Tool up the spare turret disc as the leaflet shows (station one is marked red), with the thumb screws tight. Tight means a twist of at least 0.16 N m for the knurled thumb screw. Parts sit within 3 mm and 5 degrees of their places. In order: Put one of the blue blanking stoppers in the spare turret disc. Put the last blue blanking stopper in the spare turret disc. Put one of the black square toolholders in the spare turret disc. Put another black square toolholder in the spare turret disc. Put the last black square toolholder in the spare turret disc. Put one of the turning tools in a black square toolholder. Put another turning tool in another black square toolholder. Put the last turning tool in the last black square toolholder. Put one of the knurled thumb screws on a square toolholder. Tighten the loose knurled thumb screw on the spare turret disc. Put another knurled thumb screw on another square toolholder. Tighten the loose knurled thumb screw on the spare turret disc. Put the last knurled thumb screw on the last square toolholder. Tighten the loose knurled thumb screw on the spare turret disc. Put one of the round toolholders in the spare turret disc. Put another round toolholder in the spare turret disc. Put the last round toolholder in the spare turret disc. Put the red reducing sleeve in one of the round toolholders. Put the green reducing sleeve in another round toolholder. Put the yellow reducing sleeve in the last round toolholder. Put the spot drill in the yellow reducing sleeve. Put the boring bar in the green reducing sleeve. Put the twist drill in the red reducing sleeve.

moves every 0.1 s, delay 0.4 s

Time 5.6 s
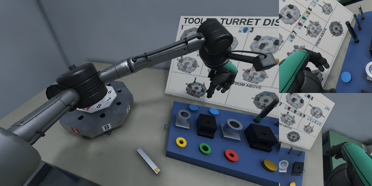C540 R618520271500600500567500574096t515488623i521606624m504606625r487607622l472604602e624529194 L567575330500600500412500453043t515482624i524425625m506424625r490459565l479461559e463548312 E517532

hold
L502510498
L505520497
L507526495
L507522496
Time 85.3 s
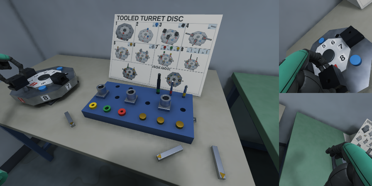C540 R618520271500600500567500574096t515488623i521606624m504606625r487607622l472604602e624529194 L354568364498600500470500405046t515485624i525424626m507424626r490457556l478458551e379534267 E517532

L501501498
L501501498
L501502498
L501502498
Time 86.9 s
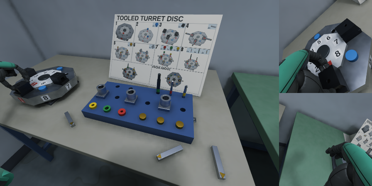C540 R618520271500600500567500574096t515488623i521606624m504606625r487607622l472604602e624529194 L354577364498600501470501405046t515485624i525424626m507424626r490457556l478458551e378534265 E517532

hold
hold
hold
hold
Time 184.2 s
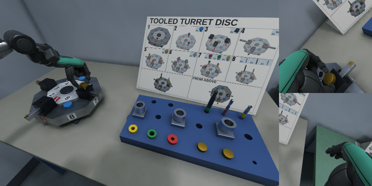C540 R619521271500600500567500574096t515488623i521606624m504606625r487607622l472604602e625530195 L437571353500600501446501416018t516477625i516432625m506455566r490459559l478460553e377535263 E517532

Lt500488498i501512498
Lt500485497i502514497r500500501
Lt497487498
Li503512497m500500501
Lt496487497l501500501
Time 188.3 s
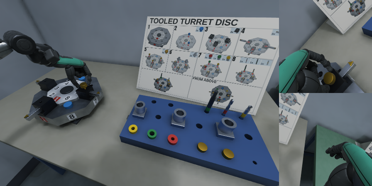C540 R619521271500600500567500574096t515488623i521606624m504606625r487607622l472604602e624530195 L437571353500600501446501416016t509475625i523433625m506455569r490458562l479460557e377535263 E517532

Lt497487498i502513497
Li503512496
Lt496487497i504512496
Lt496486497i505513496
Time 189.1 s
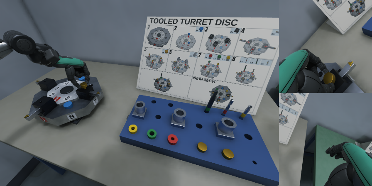C540 R619521271500600500567500574096t515488623i521606624m504606625r487607622l472604602e624530195 L437571352500600501446501416012t514473625i518436625m506455569r490458562l479460557e377535263 E517532

Li498514496
Lt496498500i502501500
Lt495501500i503498500
Lt497503500i503497500
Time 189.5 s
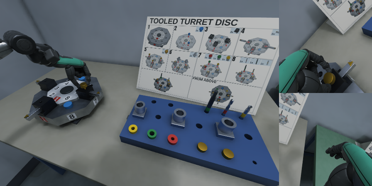C540 R619521271500600500567500574096t515488623i521606624m504606625r487607622l472604602e624530195 L437571352500600501446501416007t505469625i528440625m506455569r490458562l479460557e377535263 E517532

Lt503506500i497494500
L500500500t511508500i490493500
Lt516508500i485493500
Lt514504499i487497500
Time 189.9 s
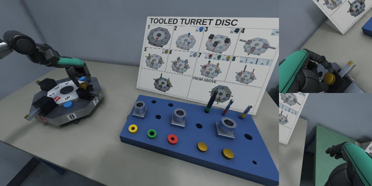C540 R619521271500600500567500574096t515488623i521606624m504606625r487607622l472604602e624530195 L437571353500600501446501416006t499468625i532440625m506455569r490458562l479460557e377535263 E517532

Lt509497499i493504499
Lt503490498i498511498
Lt501486497i501514497
Lt498487497i502513497
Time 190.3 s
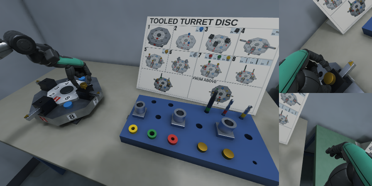C540 R619521271500600500567500574096t515488623i521606624m504606625r487607622l472604602e624530195 L437571353500600501446501416017t512476625i520432625m506455569r490458562l479460557e377535263 E517532

Lt497487497i503512497
Li504512497
Lt496486497i504512496
Lt496485497i504513496
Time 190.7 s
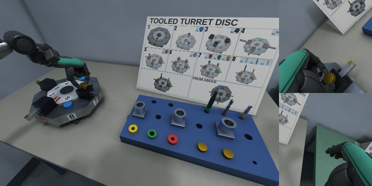C540 R619521271500600500567500574096t515488623i521606624m504606625r487607622l472604602e625530195 L437571353500600501446501416013t517473625i515436625m506455569r490458562l479460557e377535263 E517532

Lt496484497i504514496
Lt497483498i503514497
Lt499483498i502515496
Li499515496
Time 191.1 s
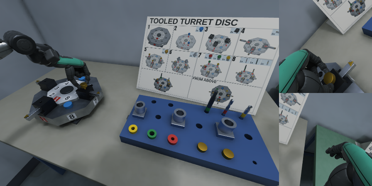C540 R619521271500600500567500574096t515488623i521606624m504606625r487607622l472604602e625530195 L437571353500600501446501416012t513473625i520437625m506455569r490458562l479460557e377535263 E517532

Lt496497500i503503500
Lt495500500i503499500
Lt496501500i503498500
Lt501504500i500496500
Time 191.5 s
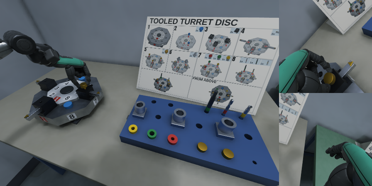C540 R619521271500600500567500574096t515488623i521606624m504606625r487607622l472604602e624530195 L437571353500600501446501416006t504469625i529440626m506455569r490458562l479460557e377535263 E517532

Lt508507500i493493500
Lt515508500i486492500
Lt516506499i485494499
Lt511500499i490501499
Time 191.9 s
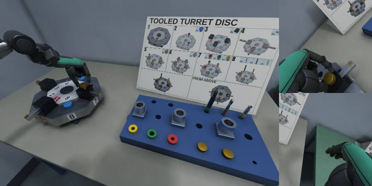C540 R619521271500600500567500574096t515488623i521606624m504606625r487607622l472604602e624530195 L437571353500600501446501416006t499468625i532440626m506455569r490458562l479460557e377535263 E517532

Lt504493499i496508499
Lt501487498i500514498
Lt498487497i502513497
L500500500i503512497
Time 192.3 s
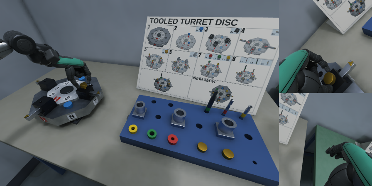C540 R619521271500600500567500574096t515488623i521606624m504606625r487607622l472604602e624530195 L437571353500600501446501416018t515476625i517432625m506455569r490458562l479460557e377535263 E517532

Lt497487497
Lt496487497i504513496
Lt495486497i504513496
Lt496485497i505514496
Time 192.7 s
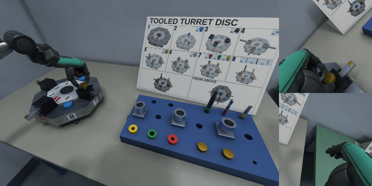C540 R619521271500600500567500574096t515488623i521606624m504606625r487607622l472604602e625530195 L437571353500600501446501416013t517473625i515436625m506455569r490458562l479460557e377535263 E517532

Lt497484498i504514496
Lt498483498i502515496
Lt501483498
Lt497496500i503503500
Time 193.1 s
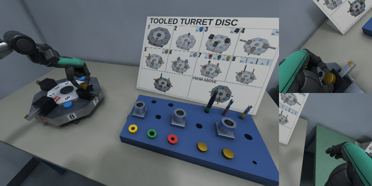C540 R619521271500600500567500574096t515488623i521606624m504606625r487607622l472604602e624530195 L437571353500600501446501416012t511473625i521437626m506455569r490458562l479460557e377535263 E517532

Lt496499500i503501500
Lt495501500i504499500
Lt498503500i502498500
Lt505506500i496494500
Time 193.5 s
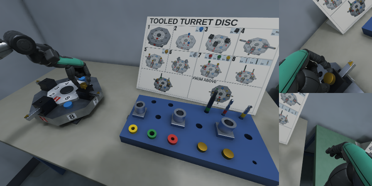C540 R619521271500600500567500574096t515488623i521606624m504606625r487607622l472604602e624530195 L437571353500600501446501416005t503468625i529441625m506455569r490458562l479460557e377535263 E517532

Lt512508500i488492500
Lt516507500i484493500
Lt513503499i488498499
Lt507496499i494505499
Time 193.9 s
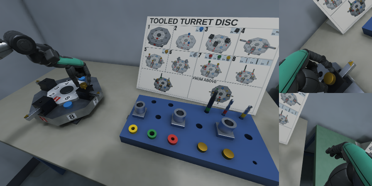C540 R619521271500600500567500574096t515488623i521606624m504606625r487607622l472604602e625530195 L437571353500600501446501416007t499470625i533439626m506455569r490458562l479460557e377535263 E517532

Lt503489498i499512498
Lt501486497i501514497
Lt498487497i502513497
Li503512497
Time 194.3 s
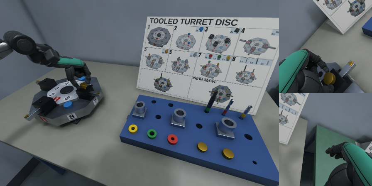C540 R619521271500600500567500574096t515488623i521606624m504606625r487607622l472604602e624530195 L437571353500600501446501416017t516476625i516432625m506455569r490458562l479460557e377535263 E517532

Lt497487497i504512496
Lt496486497i505513496
Lt496485497i505513496
Lt496484497i504514496
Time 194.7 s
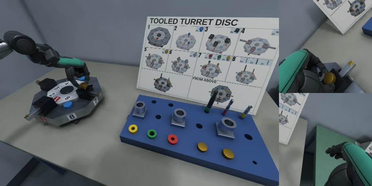C540 R619521271500600500567500574096t515488623i521606624m504606625r487607622l472604602e625530195 L437571353500600501446501416013t516473625i515436625m506455569r490458562l479460557e377535263 E517532

Lt498483498i502514496
Li500515496
Lt502484498
Lt496497500i503502500
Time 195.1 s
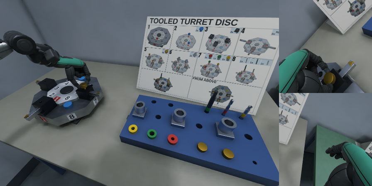C540 R619521271500600500567500574096t515488623i521606624m504606625r487607622l472604602e625530195 L437571353500600501446501416011t510472625i523437625m506455569r490458562l479460557e377535263 E517532

Lt495500500i504499500
Lt496502500i504498500
Lt502505500i499495500
Lt509508500i491493500
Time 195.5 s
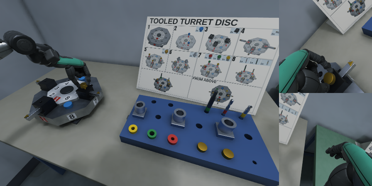C540 R619521271500600500567500574096t515488623i521606624m504606625r487607622l472604602e624530195 L437571353500600501446501416005t503468625i529441625m506455569r490458562l479460557e377535263 E517532

Lt516508500i485493500
Lt515506500i485495500
L500500500t509499499i491502499
Lt504491498i498509498
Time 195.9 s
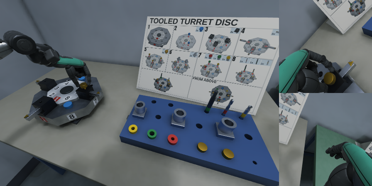C540 R619521271500600500567500574096t515488623i521606624m504606625r487607622l472604602e625530195 L437571353500600501446501416009t501470625i531437626m506455569r490458562l479460557e377535263 E517532

Lt501486497i501514497
Lt498487497i502513497
Li502512497
Lt496487498i503512497
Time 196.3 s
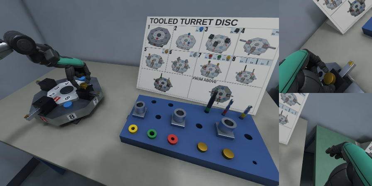C540 R619521271500600500567500574096t515488623i521606624m504606625r487607622l472604602e624530195 L437571353500600501446501416016t517476625i515433625m506455569r490458562l479460557e377535263 E517532

Lt496486498i504512497
Lt496485497i505513496
Lt496484497i505514496
Lt497484497i503515496
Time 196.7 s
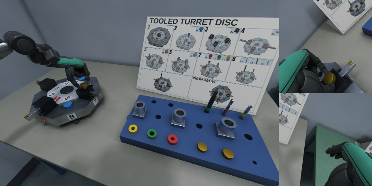C540 R619521271500600500567500574096t515488623i521606624m504606625r487607622l472604602e624530195 L437571353500600501446501416013t516474625i516436625m506455569r490458562l479460557e377535263 E517532

Lt499483498i502515497
Lt501484498
Lt496496500i503503500
Lt496499499i503500499
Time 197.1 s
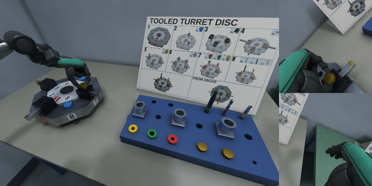C540 R619521271500600500567500574096t515488623i521606624m504606625r487607622l472604602e625530195 L437571353500600501446501416010t509471625i524438625m506455569r490458562l479460557e377535263 E517532

Lt495501499i503498499
Lt499503500i500496500
Lt506507500i494493500
Lt514509500i487492500
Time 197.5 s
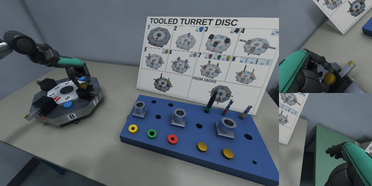C540 R619521271500600500567500574096t515488623i521606624m504606625r487607622l472604602e624530195 L437571353500600501446501416005t502468625i530441626m506455569r490458562l479460557e377535263 E517532

Lt517507500i485494500
Lt512502500i489499500
Lt506494499i495507499
Lt502487498i500513498
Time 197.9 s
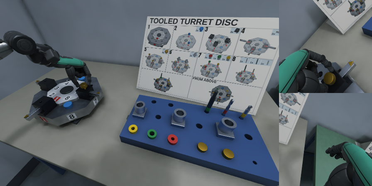C540 R619521271500600500567500574096t515488623i521606624m504606625r487607622l472604602e625530195 L437572353500600501446501416011t503472625i528436625m506455569r490458562l479460557e377535263 E517532

Lt501486497i502514497
Lt497487498
Li503512496
Lt496487497i504512496
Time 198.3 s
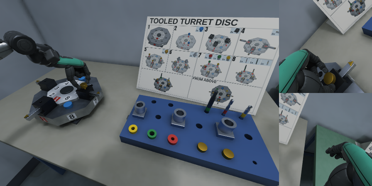C540 R619521271500600500567500574096t515488623i521606624m504606625r487607622l472604602e625530195 L437572353500600501446501416014t517474625i515435625m506455569r490458562l479460557e377535263 E517532

Lt496486497i505513496
Lt496485497i505514496
Lt497484497i504514496
Lt498483497i502515496
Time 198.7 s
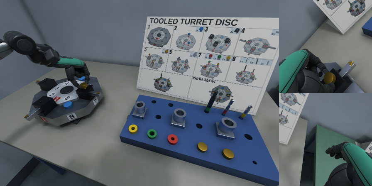C540 R619521271500600500567500574096t515488623i521606624m504606625r487607622l472604602e624530195 L437571353500600501446501416013t516473625i517436625m506455569r490458562l479460557e377535263 E517532

Lt500483498i500515496
L500500500
Lt496498500i502501500
Lt495503500i503498500
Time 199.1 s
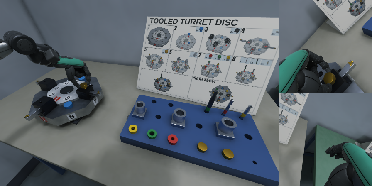C540 R619521271500600500567500574096t515488623i521606624m504606625r487607622l472604602e625530195 L437571353500600501446501416009t507471625i526438625m506455569r490458562l479460557e377535263 E517532

Lt497504500i502497500
Lt503507500i497494500
Lt511508500i490492500
Lt516508500i485493500
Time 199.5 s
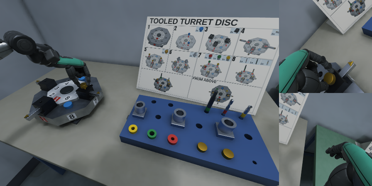C540 R619521271500600500567500574096t515488623i521606624m504606625r487607622l472604602e624530195 L437571353500600501446501416003t501466625i531441625m506455569r490458562l479460557e377535263 E517532

Lt514504500i487497500
Lt508497499i492504499
Lt503490498i498510498
Lt501486497i501514497
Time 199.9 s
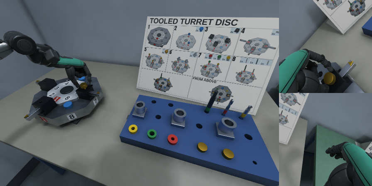C540 R619521271500600500567500574096t515488623i521606624m504606625r487607622l472604602e625530195 L437572353500600501446501416014t507474625i526434625m506455569r490458562l479460557e377535263 E517532

Lt498487498i502513497
Lt497487498i503512497
Li504512497
Lt496486497i504513496
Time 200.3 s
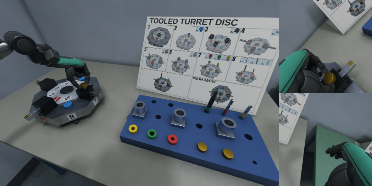C540 R619521271500600500567500574096t515488623i521606624m504606625r487607622l472604602e625530195 L437572353500600501446501416013t517473624i515436625m506455569r490458562l479460557e377535263 E517532

Lt496485497i504514496
Lt496484497i504514496
Lt498484497i504515496
Lt499483497i502515496
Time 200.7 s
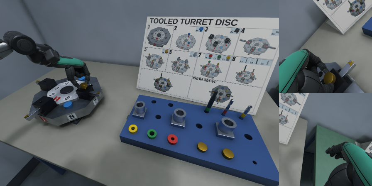C540 R619521271500600500567500574096t515488623i521606624m504606625r487607622l472604602e624530195 L437571353500600501446501416012t514473625i518436626m506455569r490458562l479460557e377535263 E517532

Lt501484498i499515496
Lt497497500i503503500
Lt496500500i504499500
Lt496501500i504498500
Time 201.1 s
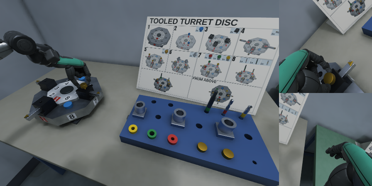C540 R619521271500600500567500574096t515488623i521606624m504606625r487607622l472604602e624530195 L437571353500600501446501416007t505469625i528440625m506455569r490458562l479460557e377535263 E517532

Lt500504500i500496500
Lt508507500i493493500
Lt515508500i486492500
Lt516506500i485494500
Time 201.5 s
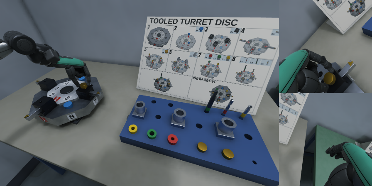C540 R619521271500600500567500574096t515488623i521606624m504606625r487607622l472604602e624530195 L437571353500600501446501416006t500468625i532440626m506455569r490458562l479460557e377535263 E517532

Lt511500499i490501499
L500500500t505493498i496508498
Lt501487498i500514498
Lt498487498i502513498
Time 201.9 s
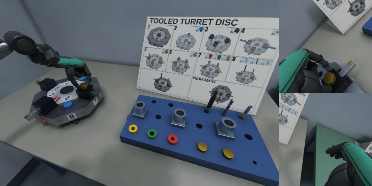C540 R619521271500600500567500574096t515488623i521606624m504606625r487607622l472604602e624530195 L437572353500600501446501416017t513476625i520432626m506455569r490458562l479460557e377535263 E517532

Lt497487498i502512497
Lt497487497i503512496
Lt497486497i504513496
Lt496485497i505513496
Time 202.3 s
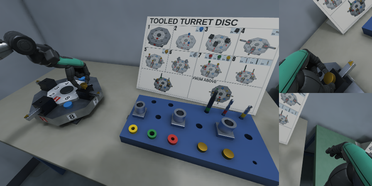C540 R619521271500600500567500574096t515488623i521606624m504606625r487607622l472604602e625530195 L437571353500600501446501416013t517473625i516436626m506455569r490458562l479460557e377535263 E517532

Lt496484497i505513496
Lt497484497i503514496
Lt498483498i501515496
Li499515496
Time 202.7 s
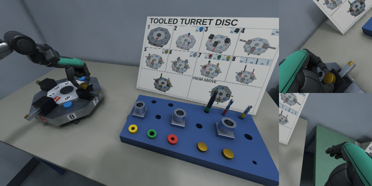C540 R619521271500600500567500574096t515488623i521606624m504606625r487607622l472604602e624530195 L437571353500600501446501416012t513473625i520437626m506455569r490458562l479460557e377535263 E517532

Lt496496500i503504500
Lt496499500i503501500
Lt496501500i504498500
Lt498502499i501497499
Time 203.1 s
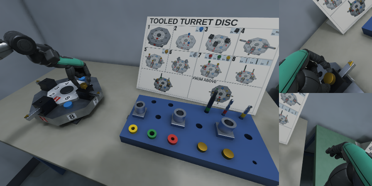C540 R619521271500600500567500574096t515488623i521606624m504606625r487607622l472604602e624530195 L437571353500600501446501416006t504469625i528440626m506455569r490458562l479460557e377535263 E517532

Lt505506500i496494500
Lt512508500i488492500
Lt517508500i485493500
Lt513503499i488498499
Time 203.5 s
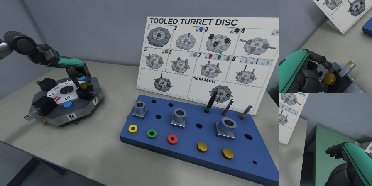C540 R619521271500600500567500574096t515488623i521606624m504606625r487607622l472604602e625530195 L437572353500600501446501416006t499469625i532440625m506455569r490458562l479460557e377535263 E517532

L500500500t507496499i494505499
Lt502488498i499512498
Lt501486498i501514498
Lt498487497i502512497
